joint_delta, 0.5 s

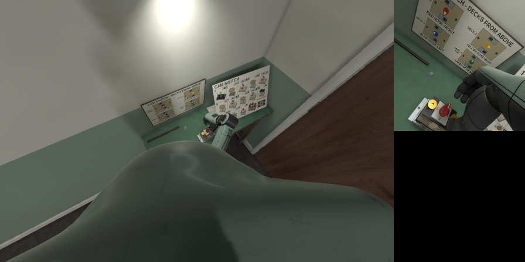R joints 38 4 102 30 -83 -52, 513 -199 146, 0 0 -100, 96 29 0, 45, tips 20 21 149, 30 85 150, 8 85 150, -13 48 80. Torso joints 805. Camera 91 -14 965, 44 -10 -89, -22 -98 0

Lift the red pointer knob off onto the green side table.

R495493484498522493493t500506500i501500500m500499500r500500500
